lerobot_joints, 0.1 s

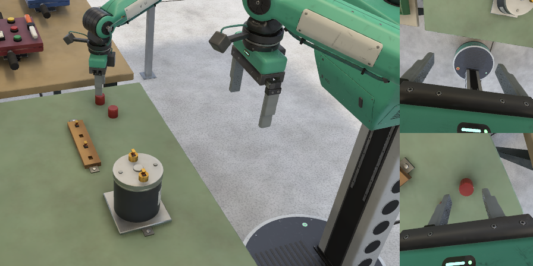R joints 92 51 -109 73 -84 73 -136, 682 -437 64, 0 0 -100, -37 -93 0, 55. L joints 125 40 -103 97 -63 97 -125, 560 203 400, 0 0 -100, 0 -100 0, 110. Torso joints 665. Camera 1003 870 914, -37 -71 -60, -91 39 10
{"right_j1.pos": 92.0, "right_j2.pos": 50.6, "right_j3.pos": -109.0, "right_j4.pos": 73.2, "right_j5.pos": -84.0, "right_j6.pos": 73.4, "right_j7.pos": -136.5, "right_grip.pos": 50, "left_j1.pos": 125.1, "left_j2.pos": 40.4, "left_j3.pos": -102.7, "left_j4.pos": 97.0, "left_j5.pos": -62.7, "left_j6.pos": 97.3, "left_j7.pos": -124.6, "left_grip.pos": 100, "t1.pos": 665.0}

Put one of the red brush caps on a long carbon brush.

{"right_j1.pos": 91.7, "right_j2.pos": 50.6, "right_j3.pos": -109.1, "right_j4.pos": 73.0, "right_j5.pos": -84.2, "right_j6.pos": 73.1, "right_j7.pos": -136.5, "right_grip.pos": 50, "left_j1.pos": 125.1, "left_j2.pos": 40.4, "left_j3.pos": -102.7, "left_j4.pos": 97.0, "left_j5.pos": -62.7, "left_j6.pos": 97.3, "left_j7.pos": -124.6, "left_grip.pos": 100, "t1.pos": 665.0}
